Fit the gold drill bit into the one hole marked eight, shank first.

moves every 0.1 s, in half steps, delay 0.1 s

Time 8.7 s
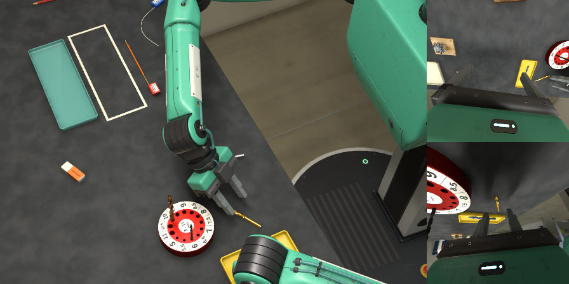C556 R512825425552579467554500584031e485764535 L515788351500600500467500594110e604746325

R508540500500502500496
R508536500
R504528501
R502516501
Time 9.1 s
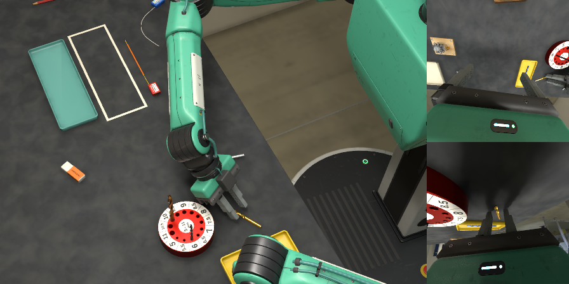C556 R513833424552579466555499584026e485768534 L515788351500600500467500594110e604746325

R501508504e500502494
R501506504
hold
hold
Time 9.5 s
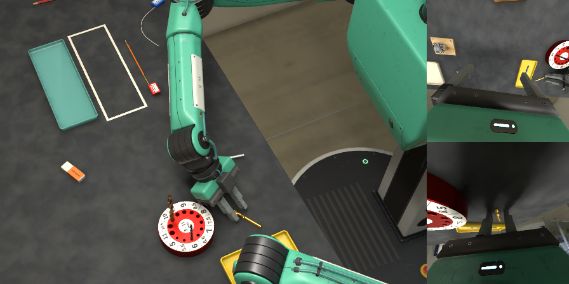C556 R513834424552579466555500583025e485768534 L515788351500600500467500594110e604746325

hold
R501504504501500502496
R501500504501500502474
hold
hold
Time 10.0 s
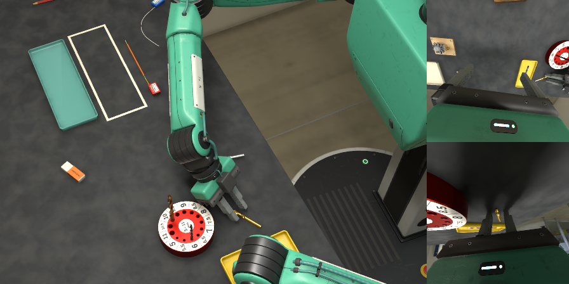C556 R513834424551579466555500583025e485768534 L515788351500600500467500594110e604746325

hold
hold
R500500500
hold
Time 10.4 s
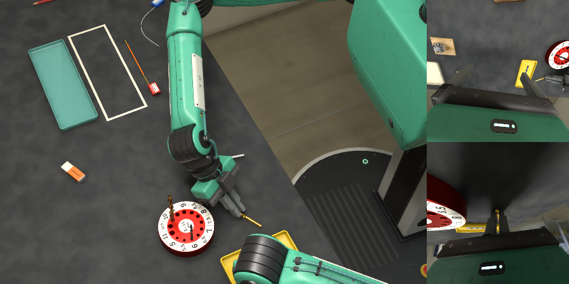C556 R513834425551579467555500583006e485768534 L515788351500600500467500594110e604746325

hold
hold
R502490501501500504500
R507480502504498507500
R510462506508496512500
